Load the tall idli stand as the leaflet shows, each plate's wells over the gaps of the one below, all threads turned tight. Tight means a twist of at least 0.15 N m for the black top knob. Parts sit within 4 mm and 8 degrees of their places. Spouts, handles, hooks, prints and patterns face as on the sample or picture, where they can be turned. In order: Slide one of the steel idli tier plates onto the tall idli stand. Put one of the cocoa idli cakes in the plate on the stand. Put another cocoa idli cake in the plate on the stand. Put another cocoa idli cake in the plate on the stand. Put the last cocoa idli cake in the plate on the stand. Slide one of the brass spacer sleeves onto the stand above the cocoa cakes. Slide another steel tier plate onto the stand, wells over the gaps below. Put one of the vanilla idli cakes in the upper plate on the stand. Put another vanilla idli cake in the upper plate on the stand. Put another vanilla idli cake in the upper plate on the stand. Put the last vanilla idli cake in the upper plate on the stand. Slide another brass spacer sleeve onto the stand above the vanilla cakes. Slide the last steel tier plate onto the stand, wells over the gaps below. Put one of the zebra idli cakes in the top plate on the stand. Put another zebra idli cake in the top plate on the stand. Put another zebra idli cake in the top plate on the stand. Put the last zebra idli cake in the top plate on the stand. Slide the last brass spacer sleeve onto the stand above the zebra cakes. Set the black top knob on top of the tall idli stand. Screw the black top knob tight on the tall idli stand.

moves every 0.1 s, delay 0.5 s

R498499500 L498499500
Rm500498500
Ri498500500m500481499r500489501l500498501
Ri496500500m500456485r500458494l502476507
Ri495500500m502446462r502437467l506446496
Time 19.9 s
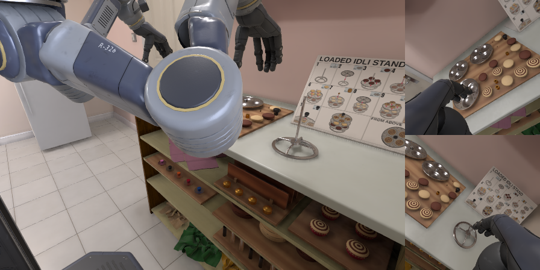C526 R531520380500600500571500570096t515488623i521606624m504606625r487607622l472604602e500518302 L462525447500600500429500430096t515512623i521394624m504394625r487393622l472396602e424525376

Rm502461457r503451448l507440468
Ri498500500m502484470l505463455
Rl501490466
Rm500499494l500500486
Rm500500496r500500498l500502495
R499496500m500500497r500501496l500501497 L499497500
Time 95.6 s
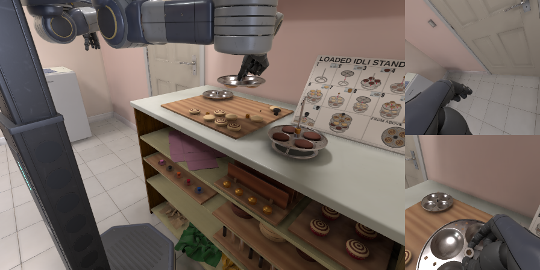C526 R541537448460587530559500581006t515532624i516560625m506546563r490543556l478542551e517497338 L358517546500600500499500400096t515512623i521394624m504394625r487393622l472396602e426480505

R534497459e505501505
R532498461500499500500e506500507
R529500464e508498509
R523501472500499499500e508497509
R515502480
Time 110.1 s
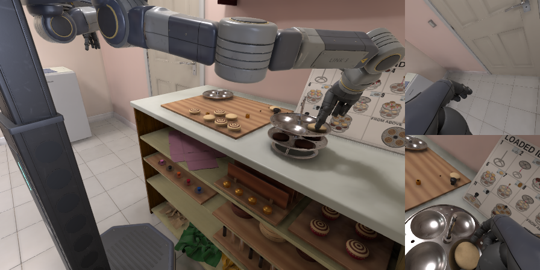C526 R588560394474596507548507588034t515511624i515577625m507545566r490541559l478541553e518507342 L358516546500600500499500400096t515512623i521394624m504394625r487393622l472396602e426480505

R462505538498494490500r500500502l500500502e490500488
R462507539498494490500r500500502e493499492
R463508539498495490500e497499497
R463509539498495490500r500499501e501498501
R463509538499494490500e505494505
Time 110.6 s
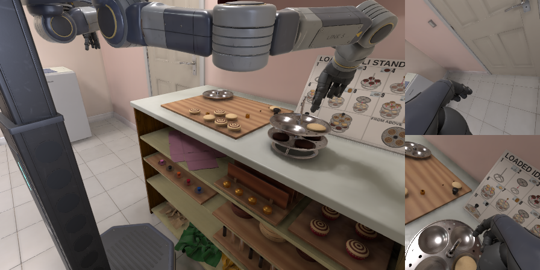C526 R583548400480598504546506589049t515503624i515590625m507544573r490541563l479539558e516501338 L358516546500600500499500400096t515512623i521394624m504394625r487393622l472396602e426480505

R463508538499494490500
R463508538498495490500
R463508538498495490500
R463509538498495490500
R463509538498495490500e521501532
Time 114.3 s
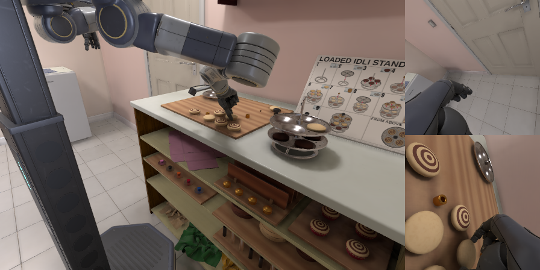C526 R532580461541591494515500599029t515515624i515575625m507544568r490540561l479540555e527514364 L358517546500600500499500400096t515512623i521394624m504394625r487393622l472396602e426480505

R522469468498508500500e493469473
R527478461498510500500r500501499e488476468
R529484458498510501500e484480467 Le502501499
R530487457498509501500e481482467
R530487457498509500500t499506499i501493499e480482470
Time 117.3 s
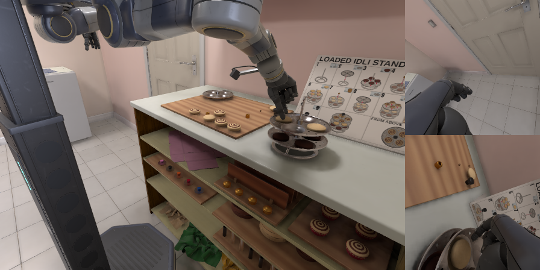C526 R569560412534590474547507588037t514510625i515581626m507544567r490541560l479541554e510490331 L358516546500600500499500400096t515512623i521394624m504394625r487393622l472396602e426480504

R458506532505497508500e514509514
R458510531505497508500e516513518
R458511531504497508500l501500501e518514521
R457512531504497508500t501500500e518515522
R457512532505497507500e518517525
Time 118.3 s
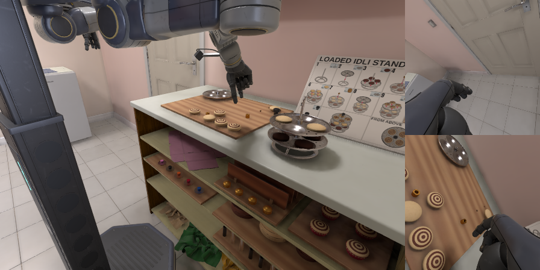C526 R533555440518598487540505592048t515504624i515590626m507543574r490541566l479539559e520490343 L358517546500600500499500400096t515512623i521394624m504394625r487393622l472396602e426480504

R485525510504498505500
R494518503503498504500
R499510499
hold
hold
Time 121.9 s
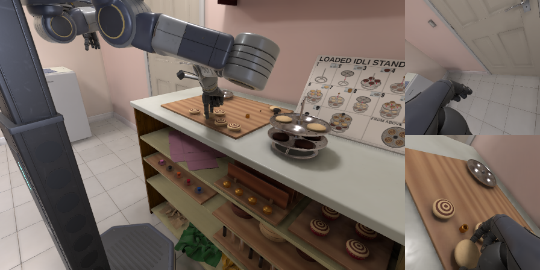C526 R509577458500600500531500595028t515515624i515574625m507544568r490540561l479540555e525514358 L358517546500600500499500400096t515512623i521394624m504394625r487393622l472396602e426480505

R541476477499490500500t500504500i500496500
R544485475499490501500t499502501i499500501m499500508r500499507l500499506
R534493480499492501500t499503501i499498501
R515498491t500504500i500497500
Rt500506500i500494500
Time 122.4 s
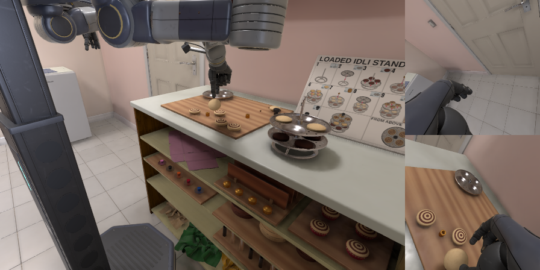C526 R517552453500600499529500596022t515520624i516570625m507544567r490541559l479540553e525495351 L358517546500600500499500400096t515512623i521394624m504394625r487393622l472396602e426480505

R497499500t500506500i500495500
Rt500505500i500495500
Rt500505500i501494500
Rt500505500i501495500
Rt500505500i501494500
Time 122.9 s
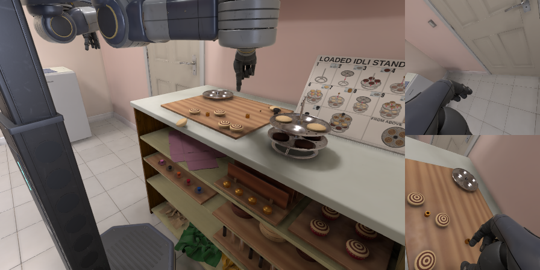C526 R535545443500600498515502599015t515525625i515566626m506544574r490540566l478539559e519495341 L358516546500600500499500400096t515512623i521394624m504394625r487393622l472396602e426480504

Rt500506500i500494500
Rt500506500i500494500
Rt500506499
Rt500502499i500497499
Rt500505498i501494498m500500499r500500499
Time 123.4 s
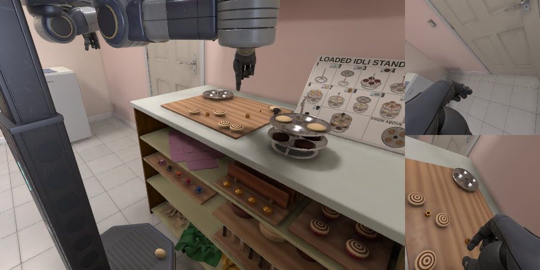C526 R535545443500600498515502599002t515533625i516558626m506544575r490540566l478539559e519495341 L358517546500600500499500400096t515512623i521394624m504394625r487393622l472396602e426480505

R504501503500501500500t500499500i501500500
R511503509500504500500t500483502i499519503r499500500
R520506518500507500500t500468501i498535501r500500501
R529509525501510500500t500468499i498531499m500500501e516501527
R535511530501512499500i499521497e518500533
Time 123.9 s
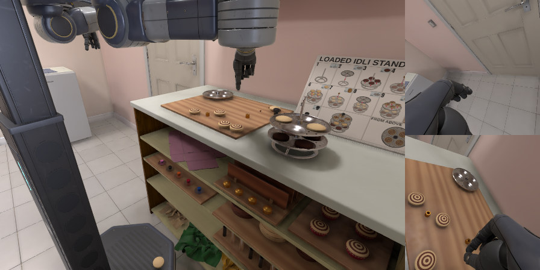C526 R535545443500600498515502599000t515539624i517552626m506544575r490540566l478539559e519495341 L358517546500600500499500400096t515512623i521394624m504394625r487393622l472396602e426480505

R538511532500513499500e518500537
R539512533500514499500e516502540
R540512534501514499500t500499500e512505541
R540512534501514499500e510508544
R540512534501514499500e507507545
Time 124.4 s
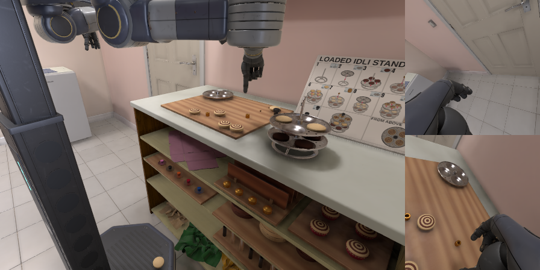C526 R546548452499600498527502596040t515509625i515584626m506544574r490540566l478539559e524495349 L358517546500600500499500400096t515512623i521394624m504394625r487393622l472396602e426480504

R540513533501514499500e504508548
R540513533501514499500e501507553
R535519529501514498500
R527527523501514498500
R516526514501512499500
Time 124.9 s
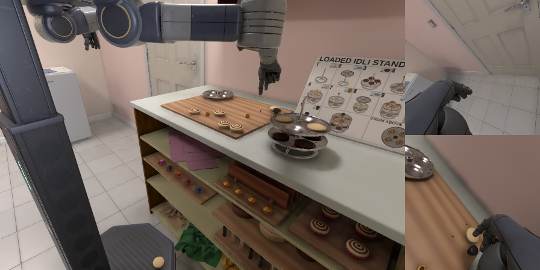C526 R568555471499600499551502586048t515503624i515590625m506544575r490540566l478539559e532497371 L358516546500600500499500400096t515512623i521394624m504394625r487393622l472396602e426479505

R507521505500508499500
R502512500500504499500
hold
R499500498
hold
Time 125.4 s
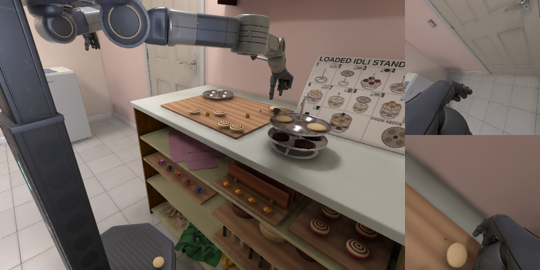C526 R587567486499600500571501570048t515503624i515590625m506544575r490540566l478539559e532502397 L358517546500600500499500400096t515512623i521394624m504394625r487393622l472396602e426480505

hold
hold
hold
hold
hold
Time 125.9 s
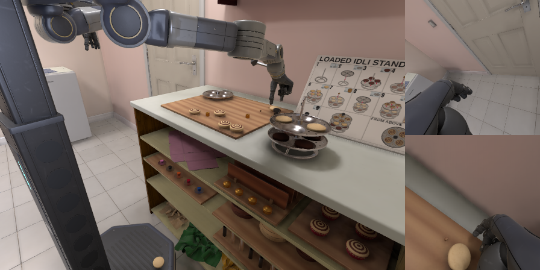C526 R588572487500600500575500566048t515503624i515590625m506544575r490540566l478539559e531506401 L358517546500600500499500400096t515512623i521394624m504394625r487393622l472396602e426480505

R498503499t500506500i500494500
R498509499
R499513500t500505500i500494500
R499513500t500505500i500494500
R498512499i500495500
R498510499t500504500i500495500
R499505499t500504500i500495500
Rt500504500i500495500
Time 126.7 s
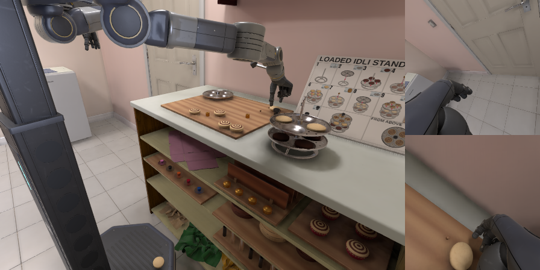C526 R588574487500600500575500566041t515508624i515585625m506544575r490540566l478539559e530507401 L358517546500600500499500400096t515512623i521394624m504394625r487393622l472396602e426480505

Rt500499500i500499500
Rt500503500i500496500m500500499r500500499
Rt501505500i501495500m501500497r500500497l501500498
Rt501507500i501494500
Ri500494499m500500497r500500497l501500497
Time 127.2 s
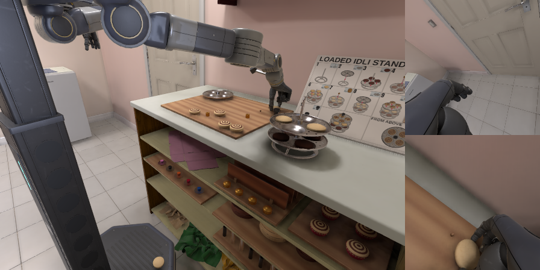C526 R588580487500600500575500566032t515514624i515578625m506544575r490540566l478539559e529510403 L358517546500600500499500400096t515512623i521394624m504394625r487393622l472396602e426480505

Rt500507499i500493499m500500497r500500497
Rm500500497r500500497l500500498
R499498499m500500497r500501498l500501498
R499491499
R499480499e502488498
R498468495m500500499r499501499l500500499e505481492
R498461489500499500500e506479485
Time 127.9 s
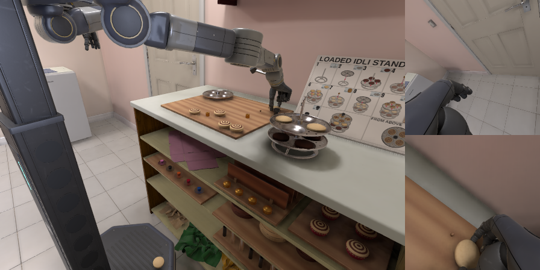C526 R588580487500600500575500566029t515515625i515576625m506544570r490540562l479539556e529510403 L358517546500600500499500400096t515512623i521394624m504394625r487393622l472396602e426480505

R499465480500493500500
R499473471499487500500
R499483463499484501500
R499488458499482501500
R499491455499482501500e498504463
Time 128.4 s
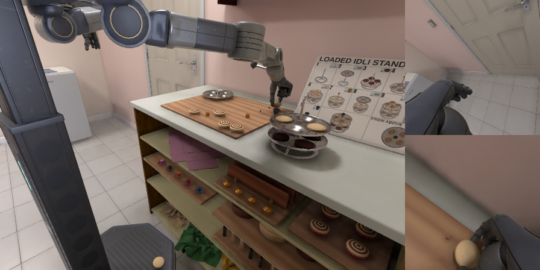C526 R588572486500600500575500566028t515516624i515575625m506544567r490541560l479540554e531505400 L358517546500600500499500400096t515512623i521394624m504394625r487393622l472396602e426480505

R498492455499482501500
R498491456499482501500t499506499i501494499
R498491455498482500500
R499491455498481500500
R499492455499481501500e495500482
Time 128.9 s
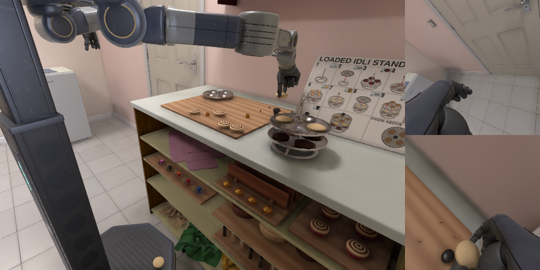C526 R588559470500600498557501582028t515516624i515575625m506544567r490542559l478540554e533502382 L358517546500600500499500400096t515512623i521394624m504394625r487393622l472396602e426479505

R498492455499482501500
R498491455498482500500
R499491456498482500500
R499493457498482501500
R498499462499484501500t501506500
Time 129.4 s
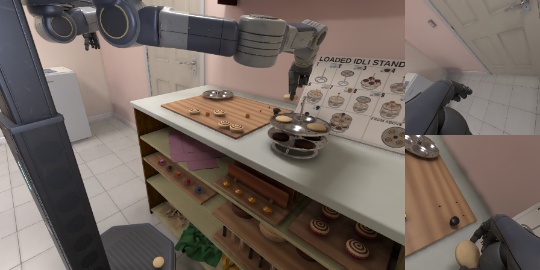C526 R587554445500600496526504596027t514517624i515574625m506544567r490542559l478540554e530505365 L358516546500600500499500400096t515512623i521394624m504394625r487393622l472396602e426480505

R498507469499487500500e499498497
R499517481499493500500
R499523492
R498521499
R498514501499500500500
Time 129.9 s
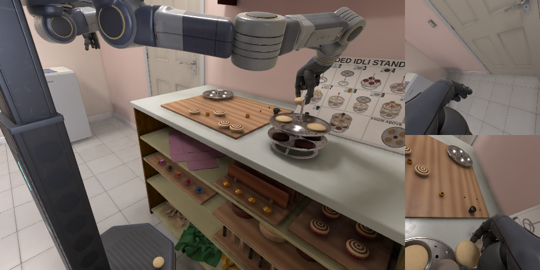C526 R587550420501600494492506600026t514517624i515574625m506544567r490542559l478540554e527504357 L358516546500600500499500400096t515512623i521394624m504394625r487393622l472396602e426480505

R499506500
hold
hold
hold
hold
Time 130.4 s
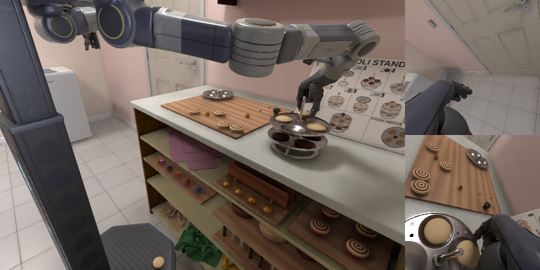C526 R587559411501600494480506598026t515518624i515574625m506544567r490542559l478540554e526507356 L358516546500600500499500400096t515512623i521394624m504394625r487393622l472396602e426480505

hold
R498499501
hold
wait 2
R499500499t500503500i500497500
Rt500499500i500499500
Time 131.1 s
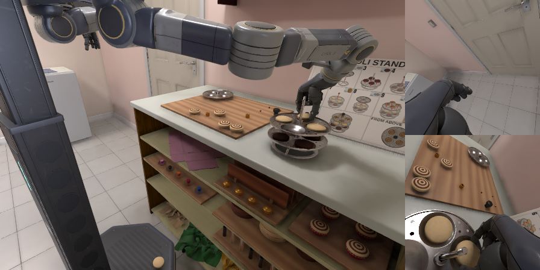C526 R587561411501600493480507598026t515518624i515574625m506544567r490542559l478540554e526508357 L358516546500600500499500400096t515512623i521394624m504394625r487393622l472396602e426480505

R499499500t500498500i500501500
R499497500t500497500i500503500
R499494500t500497500i500504500
R498492500t500493500i500508500m500500502r500500502l500500501
R498487500t500489500i500513500m500500504r500498503l501499503
R498479499m500500505r500498503l501498503
R498467499m500500505r500499503l501499503e503483500
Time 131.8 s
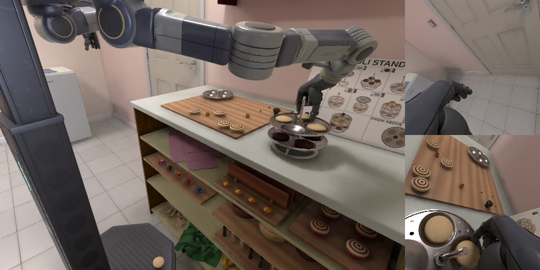C526 R587562412501600493480507598028t515516624i515575625m506544567r490542559l478540554e526508357 L358516546500600500499500400096t515512623i521394624m504394625r487393622l472396602e426480505

R497458499500499500500l500500502e502478500
R490458497499497500500r500500502l500500502e500478496
R480465493498494500500m500500501r500500502
R469484488496489500500l500500501
R460502484495485500500
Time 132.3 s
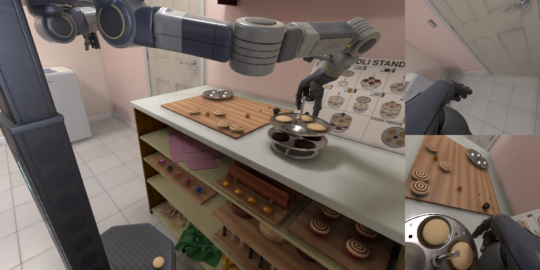C526 R587556412501600493480507598046t515505625i515588625m506544571r490540562l479539556e527506356 L358516546500600500499500400096t515512623i521394624m504394625r487393622l472396602e426480505

R455513482494484501500e486507476
R453516482494483501500e485505476
R452518482494483500500e484507477
R452518483493483500500e484507479
R453518485493483501500
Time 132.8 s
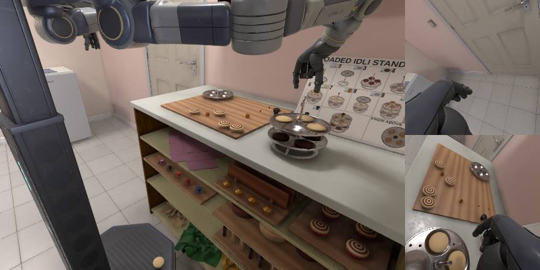C526 R579538409503599490471511595048t515503624i515590625m506544574r490540565l478539559e525497351 L358517546500600500499500400096t515512623i521394624m504394625r487393622l472396602e426480505

R453520487494483501500
R453522490494483501500
R453524493494483501500e490507491
R454525495496483501500e492508495
R454527497497482502500e492511494
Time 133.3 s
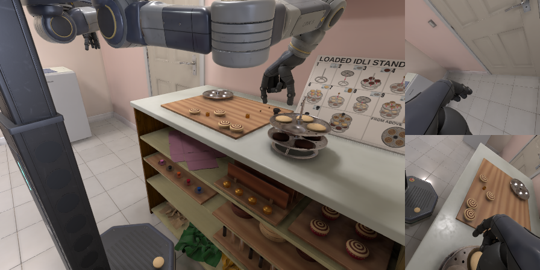C526 R554547399508598479443521579048t515503624i515590625m506544574r490540566l478539559e515501337 L358516546500600500499500400096t515512623i521394624m504394625r487393622l472396602e426480504

R455529500498482503500
R456530503499482503500
R457532505500483503500
R457533507500483503500
R458533509499483502500e509517516
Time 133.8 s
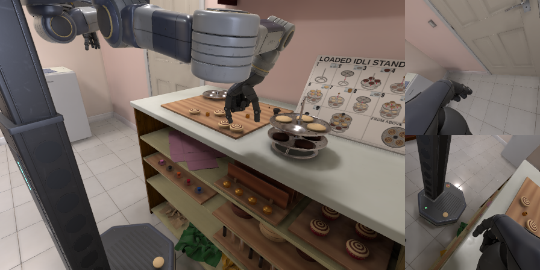C526 R529560394515595472420528553048t515503624i515590625m506544574r490540566l478539559e508506331 L358516546500600500499500400096t515512623i521394624m504394625r487393622l472396602e426480504

R458533510499483502500
R459534510500484503500
R459534510500484503500
R459533510500483502500
R459533510499483502500
